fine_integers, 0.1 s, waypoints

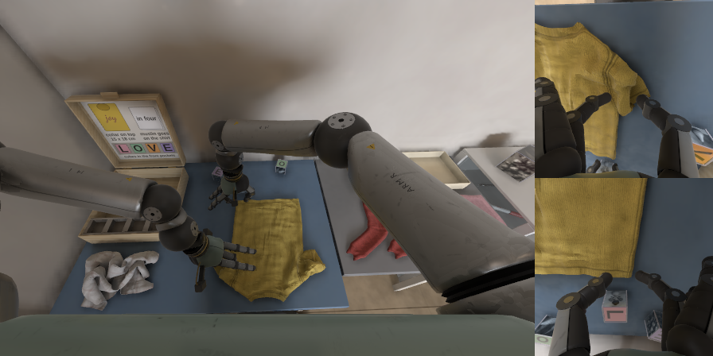R 523 108 866, 0 0 -100, -17 98 0, 33, tips 0 -26 145, 23 102 129, 0 24 146, -23 100 131. L 298 139 870, -1 -22 -98, -1 98 -22, 36, tips 0 28 145, 23 -98 133, 0 -26 146, -23 -100 132. Base. Head 0 52. Camera 130 2 1507, 61 0 -79, 0 -100 0
52255,10779,86553,2721,-31260,72,3264,0,-2607,14453,2303,10242,12897,0,2427,14643,-2303,10003,13147,29802,13881,86970,169,-31137,3474,3594,0,2760,14524,2303,-9828,13297,0,-2604,14639,-2303,-9995,13155,0,0,0,4,9088

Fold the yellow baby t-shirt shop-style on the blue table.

52388,11103,85948,1429,-31353,88,3251,0,-2616,14445,2303,10163,12980,0,2415,14649,-2303,10322,12837,29968,14238,86807,177,-31145,3474,3600,0,2776,14526,2303,-10192,12956,0,-2593,14645,-2303,-10313,12843,-22,33,-2,4,9199
